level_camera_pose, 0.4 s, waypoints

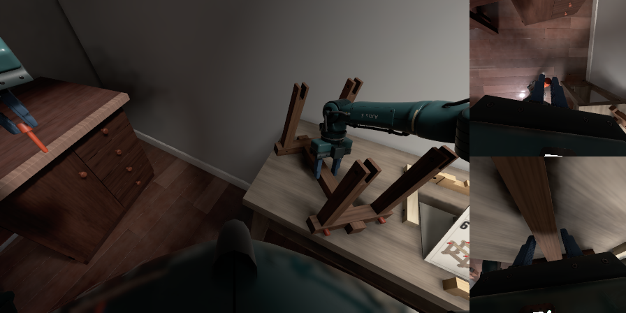R 303 516 392, 6 94 -34, 98 0 18, 51. L -354 198 254, -18 97 18, 70 -1 72, 13. Base. Head 0 48. Camera 1350, 0 74 67, 100 0 0
R576629348506594466598500518051 L412549314482597518570499572013 B500500500 E500500

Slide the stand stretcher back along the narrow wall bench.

R576632348506594467598500518051 L412549314482597518570499572000 E500499
